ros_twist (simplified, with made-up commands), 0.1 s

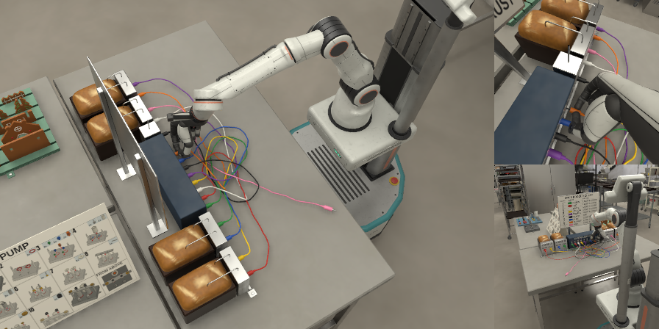R 737 -95 47, 34 37 -86, -3 -91 -41, 0, tips 24 52 155, 26 78 157, 9 64 89, -14 61 79, -31 60 72. Base. Camera 1070 799 1583, -29 -42 -86, -86 51 4

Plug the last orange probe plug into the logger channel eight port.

twist: {linear: {x: 0.020, y: -0.001, z: -0.004}, angular: {x: 0.00, y: 0.00, z: 0.00}}
gripper: {position: 0.000}
thumb: {thumb_x: 0.000, thumb_y: 0.000, thumb_z: 0.000}
index: {index_x: 0.000, index_y: 0.000, index_z: 0.000}
middle: {middle_x: 0.000, middle_y: 0.000, middle_z: 0.000}
ring: {ring_x: 0.000, ring_y: 0.000, ring_z: 0.000}
little: {little_x: 0.000, little_y: 0.000, little_z: 0.000}
cmd_vel: {linear: {x: 0.000, y: 0.000}, angular: {z: 0.00}}
